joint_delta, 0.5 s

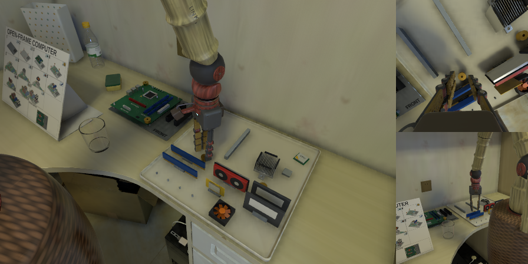R joints 31 29 41 86 0 24 19, 492 -279 831, -1 0 -100, -77 -64 0, 36. Torso joints 313. Base. Camera -2 -407 1379, 70 21 -68, 29 -96 0

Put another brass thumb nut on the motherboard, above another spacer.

R501515504491500490499500 B500500500
